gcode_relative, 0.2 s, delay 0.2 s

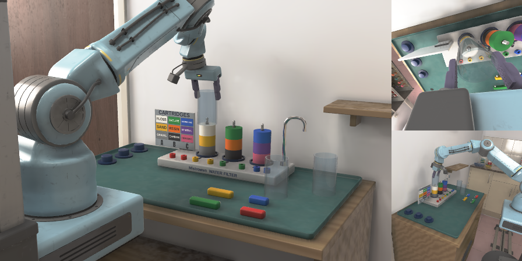R 743 100 221, 27 0 -96, 0 -100 0, 59. Base. Camera -558 -664 445, 84 50 -22, 51 -86 0

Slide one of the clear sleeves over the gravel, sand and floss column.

G91 G1 X0.0 Y-0.1 Z-1.0 A0.0 B0.0 C0.0 S53.9
